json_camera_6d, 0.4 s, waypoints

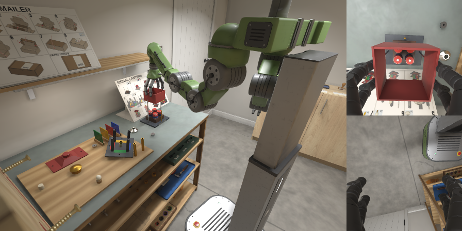R 618 -37 1251, -3 88 48, -76 29 -58, 126, tips 18 -74 147, 18 74 147, -18 74 147, -18 -74 147. L -122 -157 1159, -3 88 47, -56 37 -74, 96, tips 19 57 147, 18 -54 147, -18 -55 147, -18 57 147. Base. Camera 635, 3 -88 -48
{"right": {"position": [0.618, -0.037, 1.251], "rotation": [0.651, 0.376, -0.660, -0.759, 0.291, -0.583], "gripper": 0.126, "thumb": [0.018, -0.074, 0.147], "index": [0.018, 0.074, 0.147], "middle": [-0.018, 0.074, 0.147], "ring": [-0.018, -0.074, 0.147]}, "left": {"position": [-0.122, -0.157, 1.159], "rotation": [0.828, 0.285, -0.482, -0.559, 0.371, -0.741], "gripper": 0.096, "thumb": [0.019, 0.057, 0.147], "index": [0.018, -0.054, 0.147], "middle": [-0.018, -0.055, 0.147], "ring": [-0.018, 0.057, 0.147]}, "base": [0.000, 0.000, 0.000]}

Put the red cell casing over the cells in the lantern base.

{"right": {"position": [0.618, -0.037, 1.251], "rotation": [0.651, 0.377, -0.659, -0.759, 0.292, -0.582], "gripper": 0.126, "thumb": [0.018, -0.074, 0.147], "index": [0.018, 0.074, 0.147], "middle": [-0.018, 0.074, 0.147], "ring": [-0.018, -0.074, 0.147]}, "left": {"position": [-0.125, -0.074, 1.204], "rotation": [0.825, 0.292, -0.483, -0.564, 0.379, -0.734], "gripper": 0.081, "thumb": [0.019, 0.045, 0.148], "index": [0.018, -0.034, 0.147], "middle": [-0.018, -0.032, 0.147], "ring": [-0.018, 0.032, 0.146]}, "base": [0.000, 0.000, 0.000]}
